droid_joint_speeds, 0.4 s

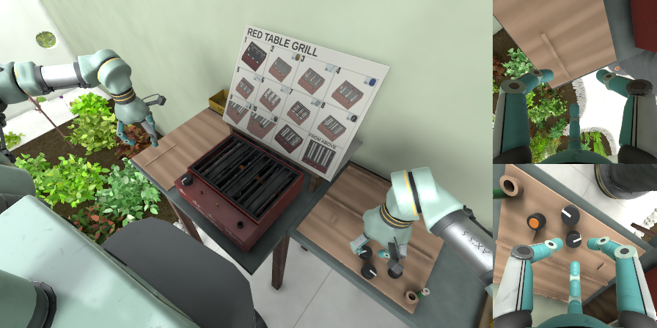R joints 81 56 -88 109 -129 104 120, 459 -298 62, 0 1 -100, 16 99 1, 43, tips 0 -30 147, 26 15 146, -25 15 147. L joints 118 72 -121 111 -114 100 -91, 411 418 141, 0 0 -100, -11 -99 0, 74, tips 0 45 147, 39 -22 146, -39 -23 146. Torso joints 392. Base. Camera 117 -200 676, 51 39 -77, 54 -84 -7

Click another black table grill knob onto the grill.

[0.00, 0.00, -0.01, 0.00, -0.01, 0.00, 0.01, 0.69, 0.000, 0.000, 0.000, 0.000, 0.000, 0.000, 0.000, 0.000, 0.000, 0.00, 0.00, 0.00, 0.00, 0.00, 0.00, 0.00, 0.48, 0.000, 0.000, 0.000, 0.000, 0.000, 0.000, 0.000, 0.000, 0.000, 0.000, 0.000, 0.000, 0.000]
